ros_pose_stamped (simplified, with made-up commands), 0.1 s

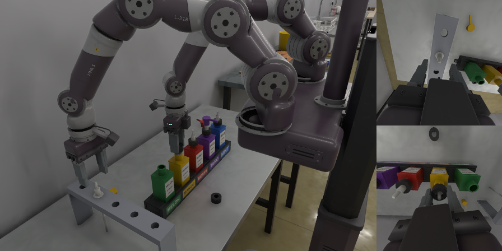R 364 136 194, 0 0 -100, -22 98 0, 37. L 439 422 230, 0 0 -100, 1 -100 0, 56. Base. Camera -121 768 688, 50 -73 -46, -83 -56 -3
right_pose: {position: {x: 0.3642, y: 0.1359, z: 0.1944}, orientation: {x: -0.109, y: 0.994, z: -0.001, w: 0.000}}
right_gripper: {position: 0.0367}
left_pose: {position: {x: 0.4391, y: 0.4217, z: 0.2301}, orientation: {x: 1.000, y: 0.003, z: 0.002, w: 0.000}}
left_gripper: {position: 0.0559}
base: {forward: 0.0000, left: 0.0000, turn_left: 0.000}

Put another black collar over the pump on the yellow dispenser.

right_pose: {position: {x: 0.3642, y: 0.1359, z: 0.1895}, orientation: {x: -0.109, y: 0.994, z: -0.001, w: 0.000}}
right_gripper: {position: 0.0267}
left_pose: {position: {x: 0.4392, y: 0.4217, z: 0.2301}, orientation: {x: 1.000, y: 0.003, z: 0.002, w: 0.000}}
